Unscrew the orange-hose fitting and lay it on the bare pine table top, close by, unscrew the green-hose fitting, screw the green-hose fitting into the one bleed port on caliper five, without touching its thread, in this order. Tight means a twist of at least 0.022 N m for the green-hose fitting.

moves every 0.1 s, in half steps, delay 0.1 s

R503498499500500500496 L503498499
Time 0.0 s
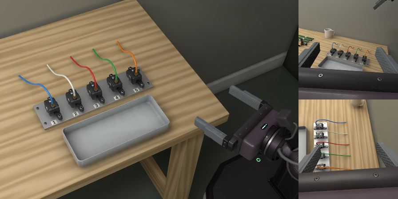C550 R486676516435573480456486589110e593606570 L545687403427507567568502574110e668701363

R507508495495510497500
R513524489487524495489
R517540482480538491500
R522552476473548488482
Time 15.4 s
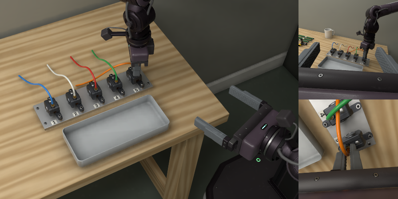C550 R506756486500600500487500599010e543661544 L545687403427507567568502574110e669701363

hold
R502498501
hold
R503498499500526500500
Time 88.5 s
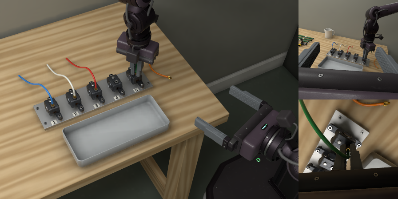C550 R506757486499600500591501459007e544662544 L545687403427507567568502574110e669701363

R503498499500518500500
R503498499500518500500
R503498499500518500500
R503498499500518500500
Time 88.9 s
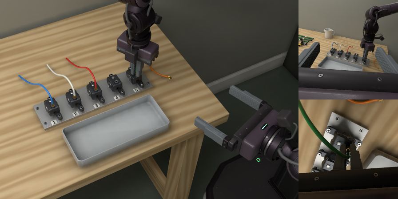C550 R506757486500600500585500447007e544662544 L545687403427507567568502574110e669701363

R503498499500518500500
R503498499500520500500
R503498499500516500500
R503498499499508502500
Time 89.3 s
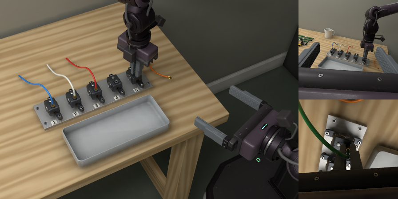C550 R506757486500600500577500436006e544663544 L545687403427507567568502574110e669701363

hold
hold
R503498499500500500510e505520496
R503498499500500500507
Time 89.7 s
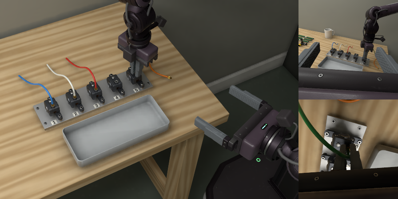C550 R506757486500600500576500435006e545664544 L545687403427507567568502574110e669701363

hold
hold
hold
hold
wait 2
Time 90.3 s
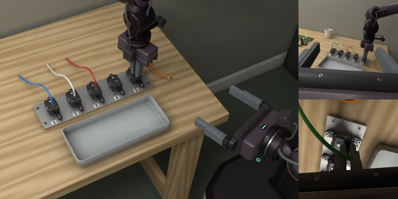C550 R506757486500600500576500435010e545665544 L545687403427507567568502574110e669701363

hold
hold
hold
hold
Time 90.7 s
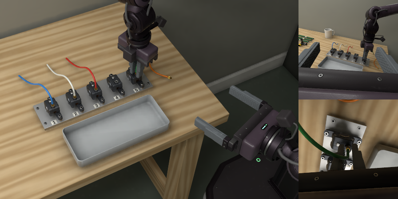C550 R506757486499600500576500435013e545665544 L545687403426507567568502574110e669701363

R504498502502500501486
hold
R503498499500500500500
hold
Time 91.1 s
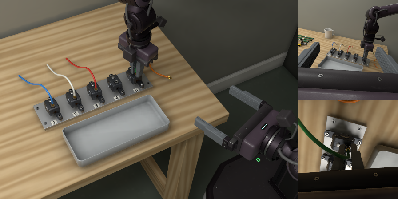C550 R506757486499600501576501435007e545665544 L545687403427507567568502574110e669701363

hold
hold
hold
hold
